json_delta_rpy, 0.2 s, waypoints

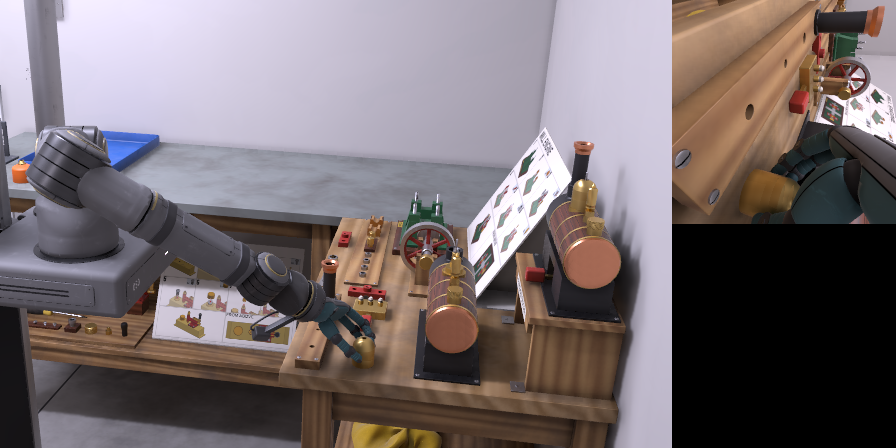R 563 -68 24, 69 -18 -70, 26 97 1, 31, tips 13 17 104, 20 60 105, 5 60 105. Base. Camera 654 -1158 636, -12 93 -34, 99 14 4

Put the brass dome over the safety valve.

{"arm": {"position": {"x": 5.8, "y": 4.9, "z": 30.0}, "rotation": {"roll": 0.0, "pitch": 0.3, "yaw": 0.0}, "grip": 0.20, "thumb": {"thumb_x": 0.7, "thumb_y": 8.8, "thumb_z": -1.6}, "index": {"index_x": -0.6, "index_y": -5.6, "index_z": -1.0}, "middle": {"middle_x": -0.1, "middle_y": -4.6, "middle_z": -1.2}}, "base": {"forward": 0.1, "left": 0.1, "turn_left": 0.0}}
